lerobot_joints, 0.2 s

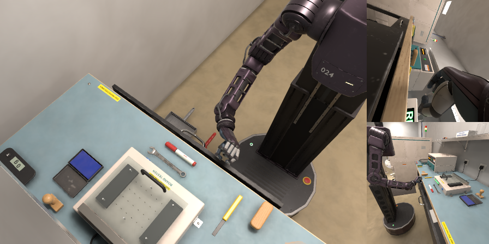R joints -21 20 -4 91 -35 42 -5, 393 -153 937, 96 11 -27, 4 85 52, 10, tips 15 23 91, 15 55 92, 5 37 62, -8 34 55, -18 33 50. Torso joints 837. Camera 752 -8 1867, -37 -33 -87, -63 78 -2
{"j1.pos": -21.3, "j2.pos": 20.4, "j3.pos": -3.6, "j4.pos": 91.2, "j5.pos": -35.3, "j6.pos": 42.4, "j7.pos": -5.1, "grip.pos": 13, "thumb_x.pos": 14.7, "thumb_y.pos": 23.2, "thumb_z.pos": 90.9, "index_x.pos": 14.6, "index_y.pos": 55.2, "index_z.pos": 91.8, "middle_x.pos": 5.5, "middle_y.pos": 36.6, "middle_z.pos": 62.4, "ring_x.pos": -7.9, "ring_y.pos": 33.7, "ring_z.pos": 55.2, "little_x.pos": -17.8, "little_y.pos": 33.2, "little_z.pos": 50.4, "t1.pos": 836.8}

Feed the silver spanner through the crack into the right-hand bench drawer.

{"j1.pos": -22.9, "j2.pos": 19.7, "j3.pos": -2.6, "j4.pos": 95.7, "j5.pos": -33.4, "j6.pos": 34.5, "j7.pos": -0.4, "grip.pos": 14, "thumb_x.pos": 14.7, "thumb_y.pos": 22.1, "thumb_z.pos": 90.9, "index_x.pos": 14.9, "index_y.pos": 52.7, "index_z.pos": 91.3, "middle_x.pos": 5.5, "middle_y.pos": 36.5, "middle_z.pos": 61.8, "ring_x.pos": -8.0, "ring_y.pos": 33.7, "ring_z.pos": 55.2, "little_x.pos": -17.6, "little_y.pos": 33.2, "little_z.pos": 50.5, "t1.pos": 836.8}
